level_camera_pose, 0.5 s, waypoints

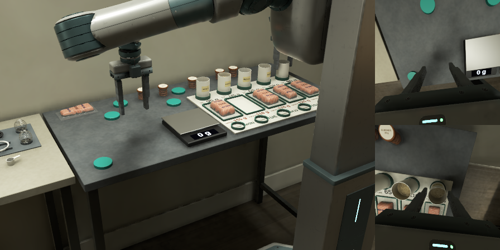R 422 686 1867, 0 100 0, 88 0 48, 68. L -185 627 1311, 0 100 0, 88 0 48, 76. Base. Camera 761, -1 47 88, 100 1 0
R606672717500600500588500548068 L454657578500600500588500548076 B500500500

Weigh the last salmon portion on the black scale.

R606656717499600500588500548075
